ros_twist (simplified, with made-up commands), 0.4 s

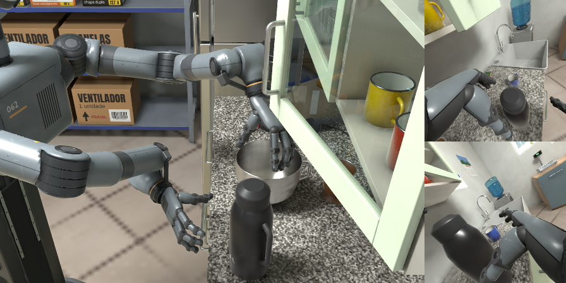R 602 8 168, 94 22 -26, 25 -96 8, 96, tips 17 -36 107, 32 130 106, 6 131 108, -20 131 104. L 697 85 338, -13 -25 -96, -91 41 2, 96, tips 17 13 122, 29 -106 123, 6 -107 125, -18 -107 121. Camera 912 -745 963, -31 76 -57, 93 37 -1

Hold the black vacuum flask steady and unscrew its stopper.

right_twist: {linear: {x: -0.002, y: 0.021, z: -0.056}, angular: {x: 0.21, y: -0.18, z: -0.20}}
right_gripper: {position: 0.096}
right_thumb: {thumb_x: 0.000, thumb_y: 0.000, thumb_z: 0.000}
right_index: {index_x: 0.000, index_y: 0.000, index_z: 0.000}
right_middle: {middle_x: 0.000, middle_y: 0.000, middle_z: 0.000}
right_ring: {ring_x: 0.000, ring_y: 0.000, ring_z: 0.000}
left_twist: {linear: {x: 0.036, y: -0.038, z: -0.009}, angular: {x: -0.05, y: 0.00, z: -0.08}}
left_gripper: {position: 0.096}
left_thumb: {thumb_x: 0.000, thumb_y: 0.000, thumb_z: 0.000}
left_index: {index_x: 0.000, index_y: 0.000, index_z: 0.000}
left_middle: {middle_x: 0.000, middle_y: 0.000, middle_z: 0.000}
left_ring: {ring_x: 0.000, ring_y: 0.000, ring_z: 0.000}
